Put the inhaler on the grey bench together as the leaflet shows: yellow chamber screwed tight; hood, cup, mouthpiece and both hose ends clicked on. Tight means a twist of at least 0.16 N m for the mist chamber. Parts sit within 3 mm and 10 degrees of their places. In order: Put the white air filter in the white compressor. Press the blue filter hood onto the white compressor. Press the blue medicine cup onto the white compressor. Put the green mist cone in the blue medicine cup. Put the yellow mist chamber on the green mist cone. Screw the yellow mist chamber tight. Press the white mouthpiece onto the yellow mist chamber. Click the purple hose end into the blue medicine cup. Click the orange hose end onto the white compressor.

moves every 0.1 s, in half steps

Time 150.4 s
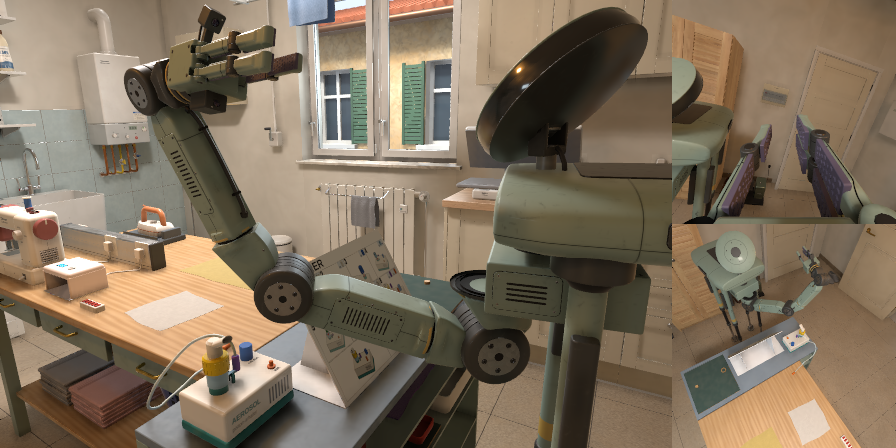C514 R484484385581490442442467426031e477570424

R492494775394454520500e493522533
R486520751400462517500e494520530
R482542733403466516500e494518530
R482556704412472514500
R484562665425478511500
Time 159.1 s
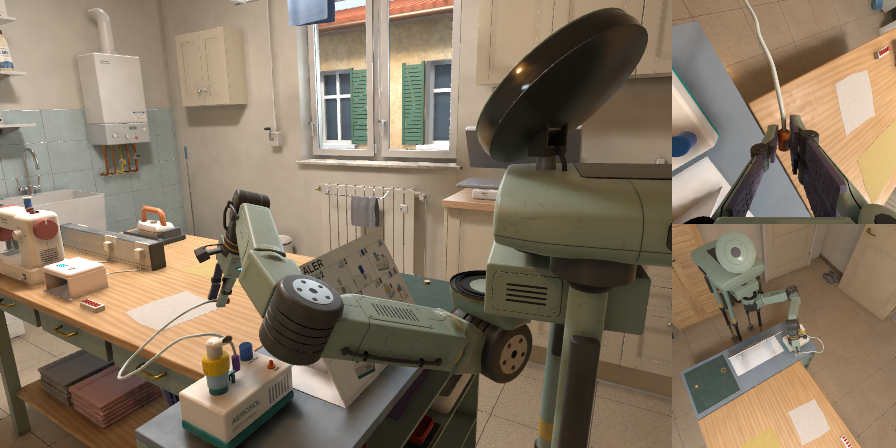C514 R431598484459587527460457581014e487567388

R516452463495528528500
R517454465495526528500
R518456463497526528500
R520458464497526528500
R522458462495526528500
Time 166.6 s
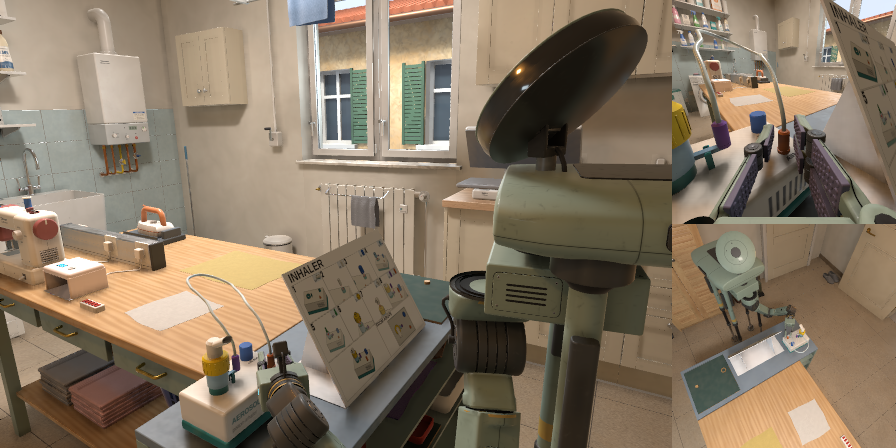C514 R464618449469509595595500531025e547675379

R507494475
R514490454
R521486435500500500540
R525482422498500499540
R526474418494500498540
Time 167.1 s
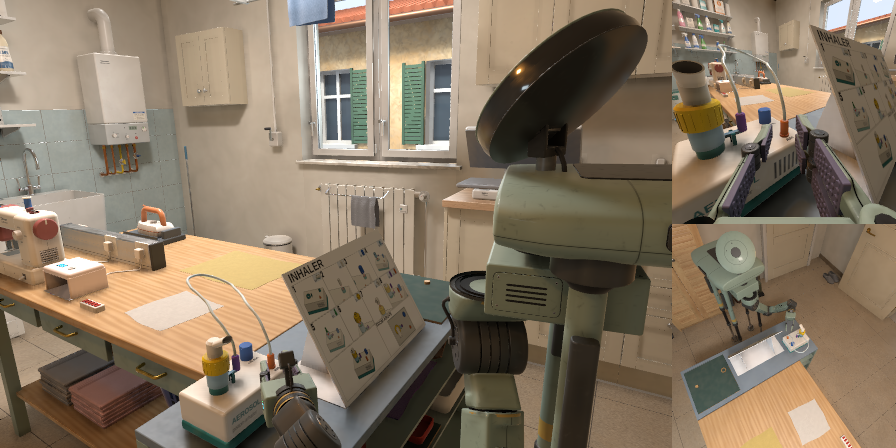C514 R468615436469509595595500531029e552674376

R523452427487500495540
R520428441477500492534
R514408464470500490500
R508398484466498489500
R501398502464498488500e449324402
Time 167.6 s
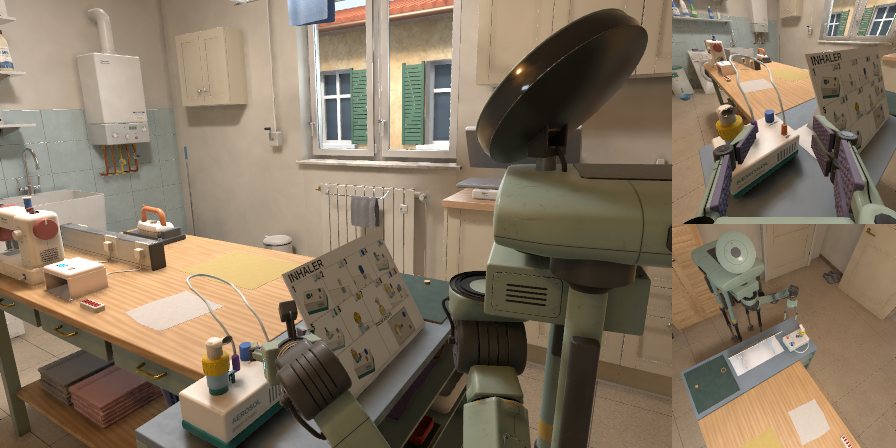C514 R473594423469534589595500532071e546648351

R499394510462498488500
R498394514461498490500
R497398512463500492500
R495404511466504497500
R496418509471506501500
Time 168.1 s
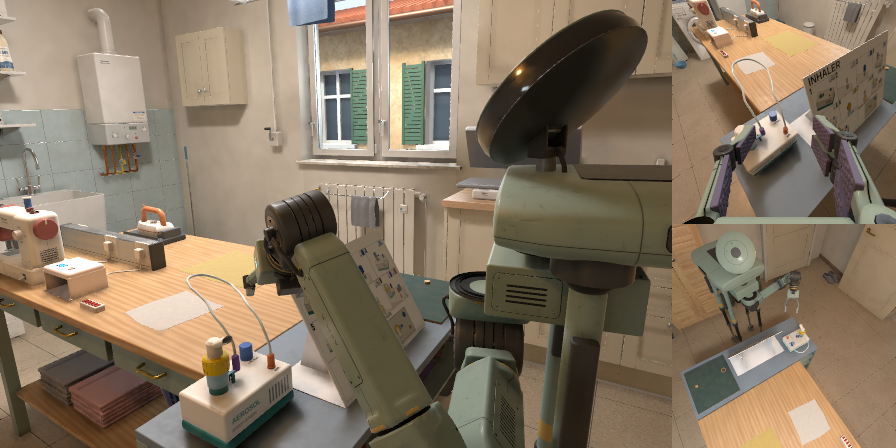C514 R472570425473561574595503532071e533600340

R494446507481504495500
R494476507489498487500
R495502503497496489500
R498512501500498494500
R500512500
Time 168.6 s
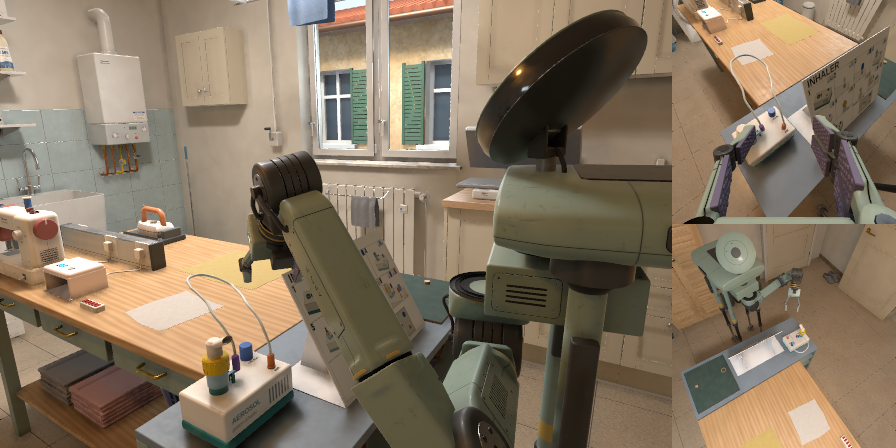C514 R471564427478570568595500531071e529587342

hold
hold
hold
hold
hold
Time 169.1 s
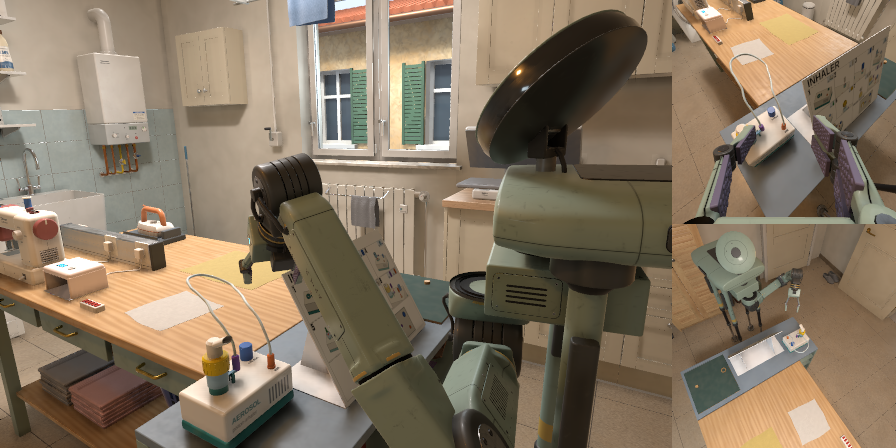C514 R471564427478570568595500531071e529588342

hold
hold
hold
hold
hold
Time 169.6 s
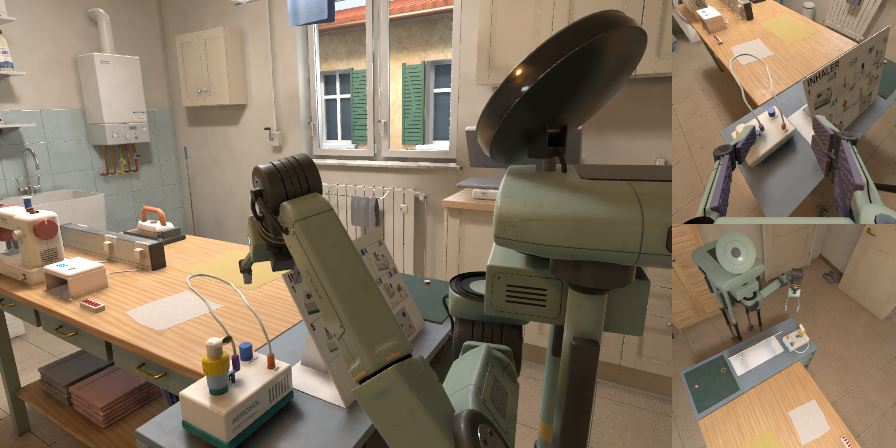C514 R471564427478570568595500531071e529588342

done
